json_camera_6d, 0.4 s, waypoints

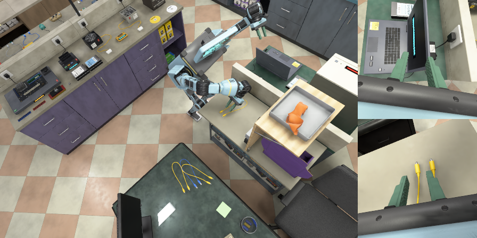R 386 -85 1687, -44 71 55, -56 -70 45, 34. L 636 -628 1661, 45 82 35, -85 51 -12, 34. Base. Camera 1677, -14 -45 -88
{"right": {"position": [0.386, -0.085, 1.687], "rotation": [-0.707, 0.110, -0.699, -0.557, -0.696, 0.454], "gripper": 0.034}, "left": {"position": [0.636, -0.628, 1.661], "rotation": [0.274, 0.243, -0.930, -0.849, 0.515, -0.116], "gripper": 0.034}, "base": [0.000, 0.000, 0.000]}

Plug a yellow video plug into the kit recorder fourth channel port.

{"right": {"position": [0.365, -0.042, 1.725], "rotation": [-0.715, 0.100, -0.692, -0.540, -0.707, 0.457], "gripper": 0.034}, "left": {"position": [0.636, -0.628, 1.661], "rotation": [0.275, 0.244, -0.930, -0.849, 0.515, -0.116], "gripper": 0.034}, "base": [0.000, 0.000, 0.000]}
